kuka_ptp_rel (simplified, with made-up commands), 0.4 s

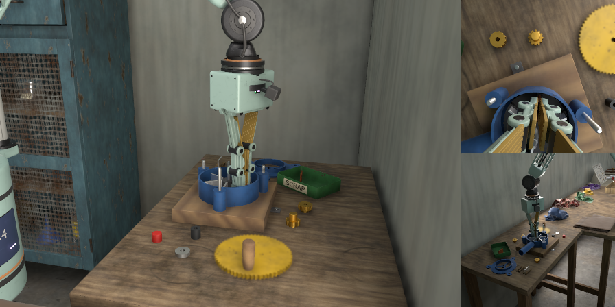R joints -9 32 114 0 33 38, 703 112 76, 0 0 -100, -47 -88 0, 2. Torso joints 30. Base. Camera 877 -734 407, -22 93 -30, 97 23 1

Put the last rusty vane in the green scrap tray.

PTP_REL {A1 0.00, A2 -2.28, A3 -1.11, A4 -0.01, A5 3.30, A6 0.51}
GRIP(0.0)
